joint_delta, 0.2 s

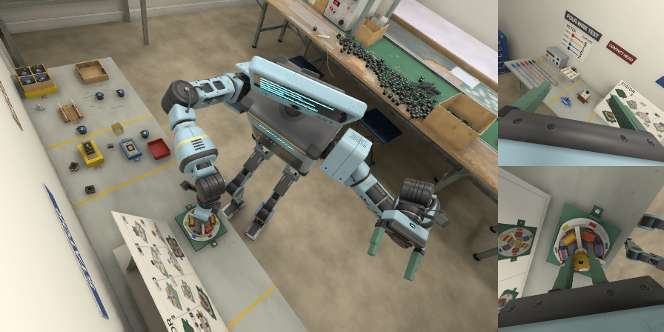R joints 139 11 -109 84 -72 76 135, 537 -16 83, 1 0 -100, -92 -39 -1, 28. L joints 51 73 40 133 65 -93 -132, 426 478 388, 93 17 -32, 25 -94 22, 110. Torso joints 334. Base. Camera 878 191 968, -57 -20 -79, -59 77 23

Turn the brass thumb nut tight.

R523495465502529471775472 L500501499500500501501500 B500500500
